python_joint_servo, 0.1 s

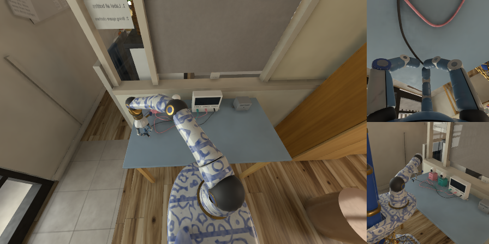R joints -21 73 43 56 143 -77 34, 483 363 50, -22 -10 -97, -90 -37 25, 13, tips 0 -26 132, 7 -5 135, -8 0 136. Torso joints 491. Base. Camera 14 145 786, 60 -5 -80, -9 -100 0
arm.servo_j([-0.363, 1.270, 0.747, 0.976, 2.492, -1.350, 0.590])
arm.gripper.move(0.013)
arm.move_thumb(0.000, -0.026, 0.132)
arm.move_index(0.007, -0.005, 0.135)
arm.move_middle(-0.008, 0.000, 0.136)
torso.move(0.491)
base.move(0.000, 0.000, 0.000)

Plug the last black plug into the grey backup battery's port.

arm.servo_j([-0.359, 1.264, 0.749, 0.981, 2.493, -1.353, 0.591])
arm.gripper.move(0.014)
arm.move_index(-0.008, -0.005, 0.125)
arm.move_middle(0.007, -0.004, 0.125)
